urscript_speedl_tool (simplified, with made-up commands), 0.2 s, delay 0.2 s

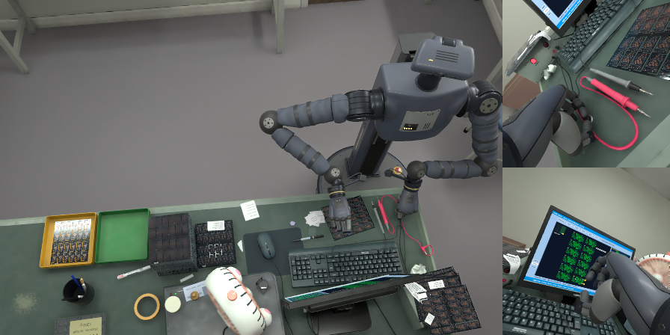R 313 1583 500, 23 71 -67, -11 -66 -74, 10, tips 18 29 106, 18 64 108, 6 44 74, -10 40 66, -21 39 59. L 566 1772 651, 0 100 0, 17 0 98, 2, tips 17 -34 107, 18 -56 109, 7 -45 63, -10 -43 56, -22 -42 51. Base. Camera 2531, -3 90 44, 100 3 0

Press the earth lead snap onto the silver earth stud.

right: speedl(in_tool([0.000, 0.000, 0.000, 0.00, 0.00, 0.00]), a=5)
right: rq_move(229)
right: set_thumb([0.000, 0.000, 0.000])
right: set_index([0.000, 0.000, 0.000])
right: set_middle([0.000, 0.000, 0.000])
right: set_ring([0.000, 0.000, 0.000])
right: set_little([0.000, 0.000, 0.000])
left: speedl(in_tool([0.000, -0.001, -0.034, 0.00, 0.00, 0.00]), a=5)
left: rq_move(234)
left: set_thumb([-0.003, 0.018, 0.005])
left: set_index([-0.008, -0.020, 0.001])
left: set_middle([0.004, 0.005, 0.025])
left: set_ring([0.000, 0.002, 0.019])
left: set_little([0.006, 0.007, 0.007])
set_base([0.000, 0.000, 0.00])
